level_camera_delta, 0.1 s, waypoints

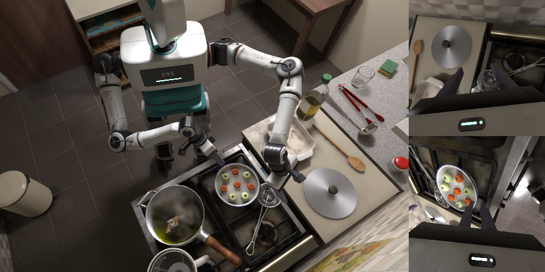R 55 1014 434, 48 86 -16, -46 40 79, 21. L 320 954 286, 42 89 -17, -62 14 -78, 84. Base. Camera 1978, -1 88 48, 100 1 0

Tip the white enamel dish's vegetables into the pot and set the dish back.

R500500500500500500500 L599520520485472488494 B500500500
